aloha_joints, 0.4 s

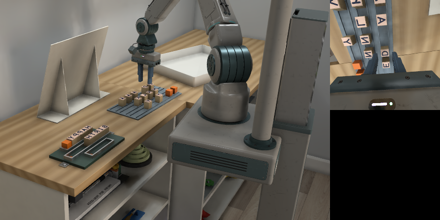R joints 57 45 23 101 -26 39 -98, 460 -336 868, 0 0 -100, 98 -19 0, 34. Torso joints 543. Base. Camera -176 1294 1505, 29 -87 -40, -94 -34 5
[0.991, 0.778, 0.400, 1.768, -0.451, 0.688, -1.716, 0.31, 0.543, 0.000, 0.000, 0.000]

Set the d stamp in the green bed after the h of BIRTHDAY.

[0.974, 0.817, 0.376, 1.770, -0.468, 0.644, -1.693, 0.31, 0.543, 0.000, 0.000, 0.000]
